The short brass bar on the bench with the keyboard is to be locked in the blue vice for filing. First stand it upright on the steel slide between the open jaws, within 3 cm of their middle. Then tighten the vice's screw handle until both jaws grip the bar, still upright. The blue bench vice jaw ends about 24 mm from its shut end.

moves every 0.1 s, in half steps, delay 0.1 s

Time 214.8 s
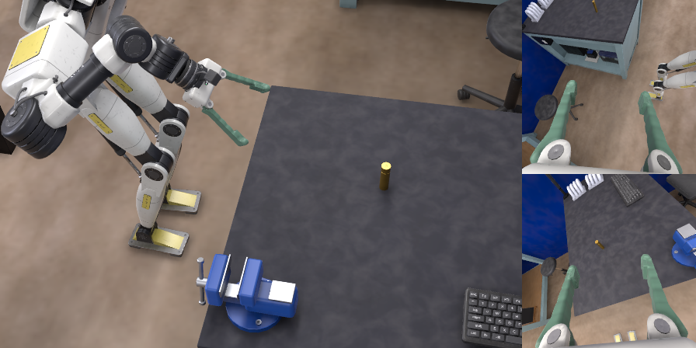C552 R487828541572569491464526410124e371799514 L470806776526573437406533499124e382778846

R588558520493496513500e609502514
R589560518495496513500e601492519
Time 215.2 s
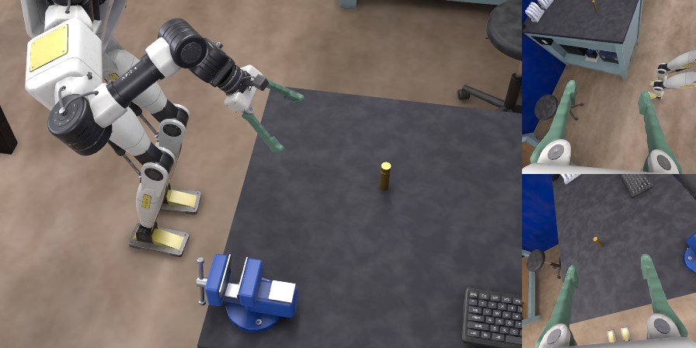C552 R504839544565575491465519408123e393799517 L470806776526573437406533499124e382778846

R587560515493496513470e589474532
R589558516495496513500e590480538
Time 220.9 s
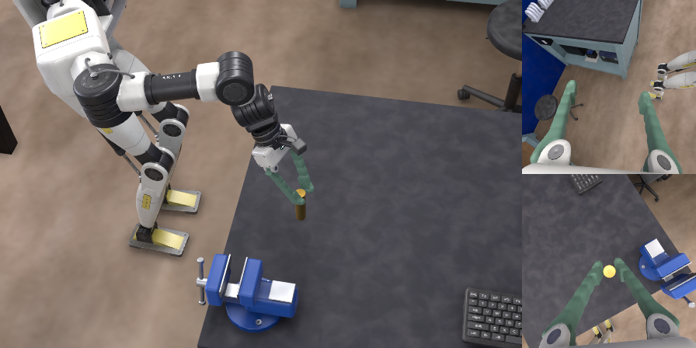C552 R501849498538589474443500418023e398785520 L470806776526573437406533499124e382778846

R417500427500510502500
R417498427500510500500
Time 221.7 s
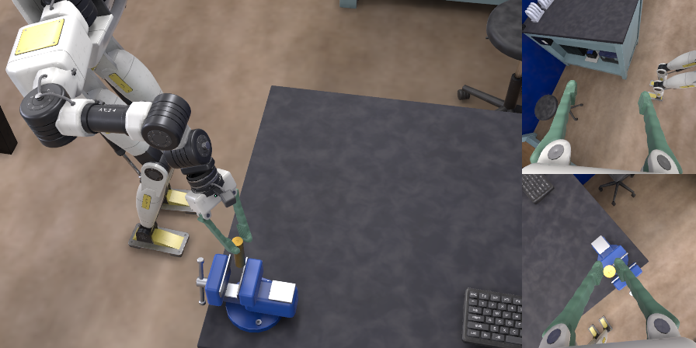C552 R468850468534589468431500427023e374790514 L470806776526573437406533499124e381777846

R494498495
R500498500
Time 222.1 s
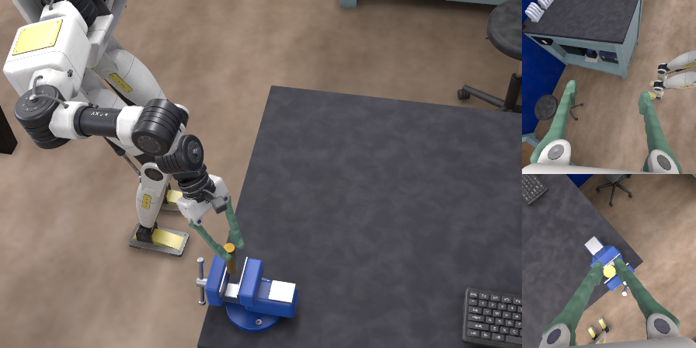C552 R466850467533589468431500427023e374790514 L470806776526573437406533499124e382777846

R498520500
R498546498
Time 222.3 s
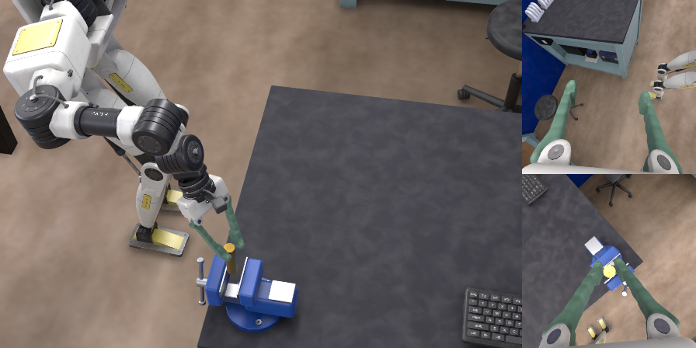C552 R466851467534589468431500427023e373791514 L470806776526573437406533499124e382777846

R498564498
R500566500
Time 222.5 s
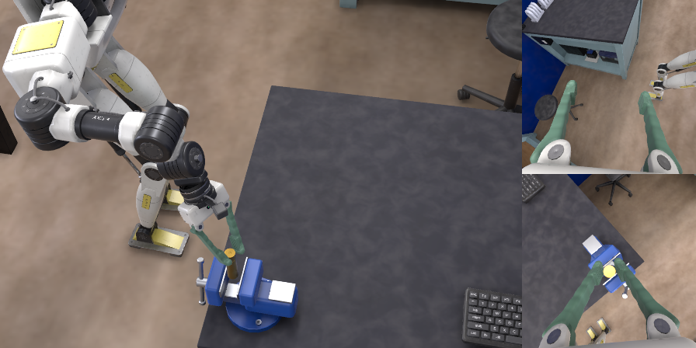C552 R466858467533589468431500427023e373792514 L470806776526573437406533499124e382777846

R498564502
R498556502
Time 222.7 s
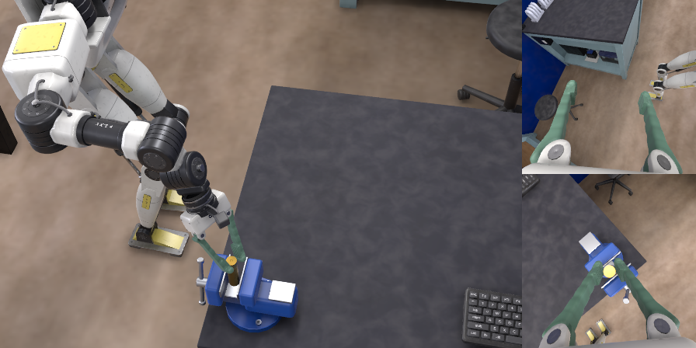C552 R466867467533589468431500427023e372794514 L470806776526573437406533499124e382777846

R498540502
R500528502500500500529
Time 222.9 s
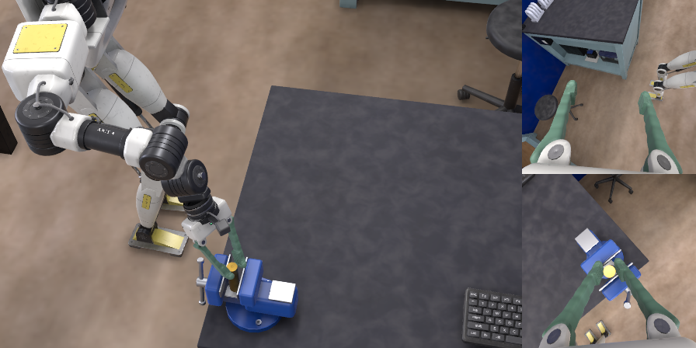C552 R466871467533589468431500427023e371795514 L470806776526573437406533499124e382777846

hold
R500502500
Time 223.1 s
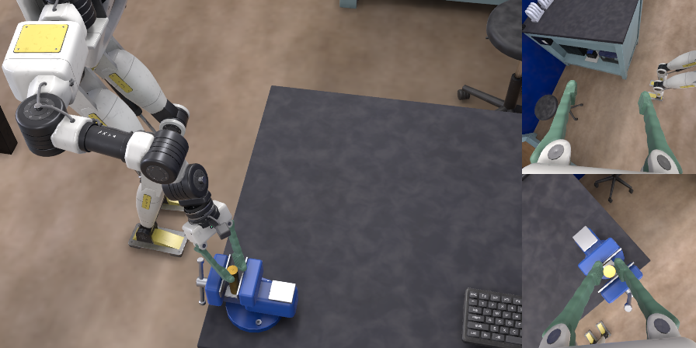C552 R466872467534589468431500427030e371796514 L470806776526573437406533499124e382777846

hold
hold
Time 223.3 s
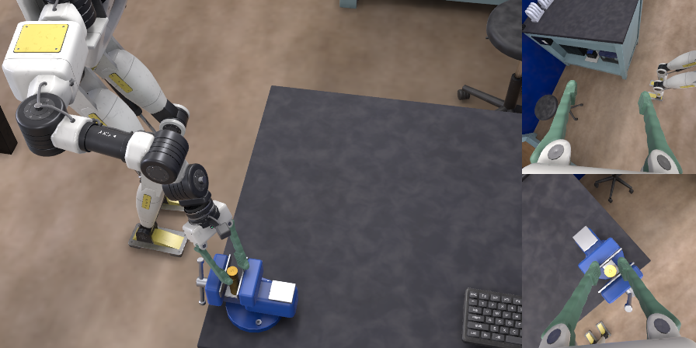C552 R466872467534589468431500427052e371796514 L470806776526573437406533499124e382777846

hold
hold
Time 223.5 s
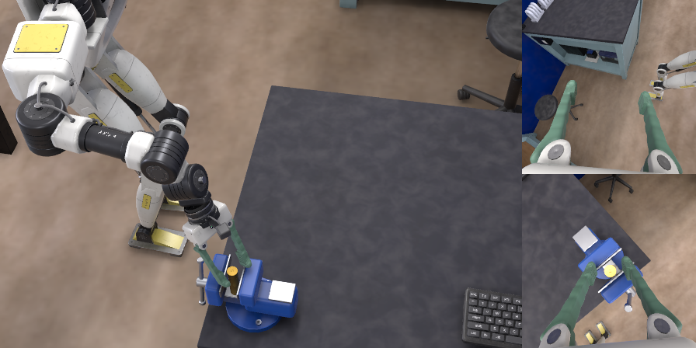C552 R466872467533589468431500427052e371796514 L470806776526573437406533499124e382777846

hold
R494474503498498500500
R487450507494492499500
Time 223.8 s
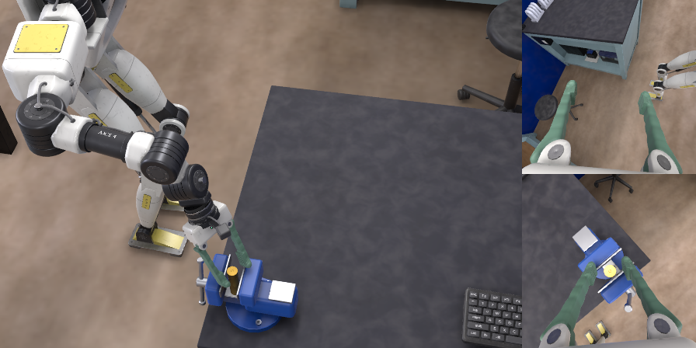C552 R466871467534589468432499427052e371796514 L470806776526573437406533499124e382777846

R477446510486482497500
R466462512480474496500
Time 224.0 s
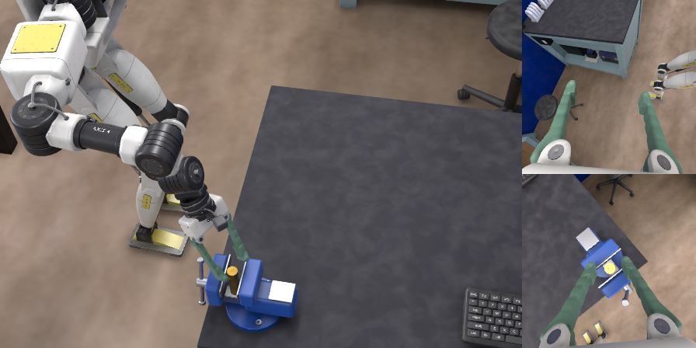C552 R463865468536587466436496423052e365795514 L470806776526573437406533499124e382777846

R460474518476472495500
R456484519476470495488e404518512
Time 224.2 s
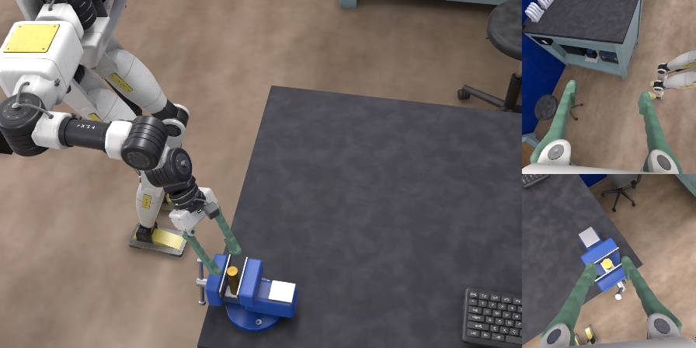C552 R459862470541583462444490417052e356796515 L470806776526573437406533499124e382777846

R456492519476470495500e404526518
R454498519476470495475e405528522 Le502504500
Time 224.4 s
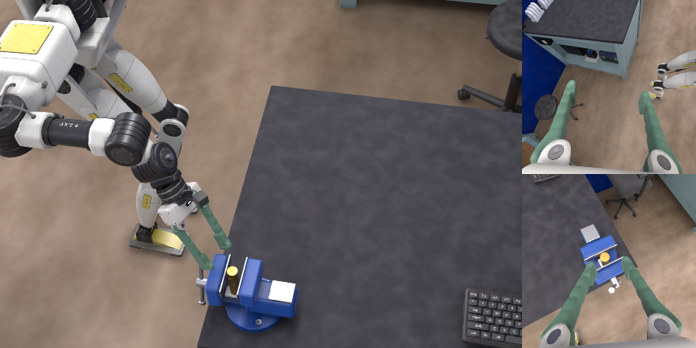C552 R455861472547579460454483413050e346799516 L470806776526573437406533499124e382778846

R455498521476470495500e405526526
R455500521478468496474e408524534
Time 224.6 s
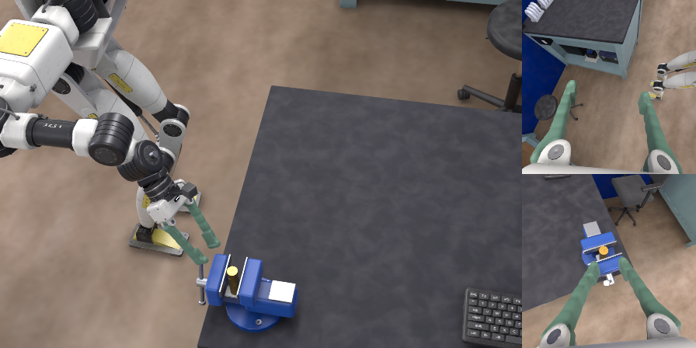C552 R450860474552574458463476410027e336802519 L470806776526573437406533499124e382778846

R453506521478468496500
R453508521477470493483
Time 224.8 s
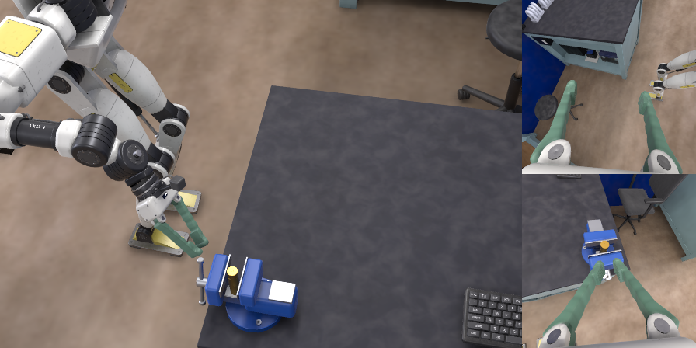C552 R445861476558570459473469409013e327804523 L470806776526573437406533499124e382778846

R457512522477470493500
R461518522476470495500
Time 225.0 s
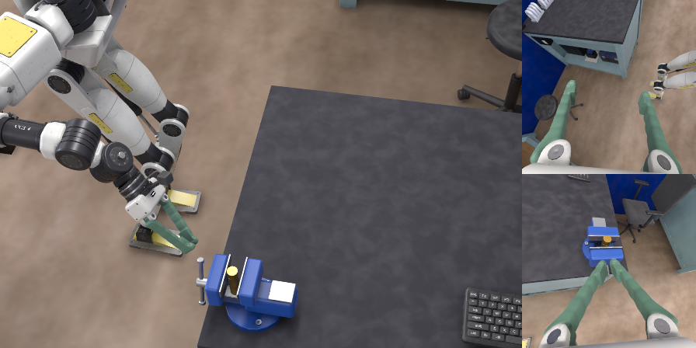C552 R440862479564565459482461410000e318806528 L470806776526573437406533499124e382778846

R470528521476468495500e437524545
R478538518476468495500e452530539
